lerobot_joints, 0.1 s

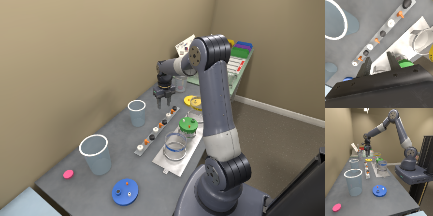R joints 35 37 79 0 64 -5, 456 -277 1048, 0 0 -100, -51 -86 -1, 47. Torso joints 582. Base. Camera 90 377 1636, 39 -67 -63, -86 -51 2
{"j1.pos": 35.2, "j2.pos": 36.9, "j3.pos": 79.2, "j4.pos": 0.3, "j5.pos": 63.9, "j6.pos": -5.0, "grip.pos": 43, "t1.pos": 582.1, "forward.pos": 0.0, "left.pos": 0.0, "turn_left.pos": 0.0}

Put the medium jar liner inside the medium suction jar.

{"j1.pos": 30.3, "j2.pos": 43.1, "j3.pos": 68.6, "j4.pos": 0.5, "j5.pos": 67.7, "j6.pos": 0.1, "grip.pos": 47, "t1.pos": 582.1, "forward.pos": 0.0, "left.pos": 0.3, "turn_left.pos": 0.0}
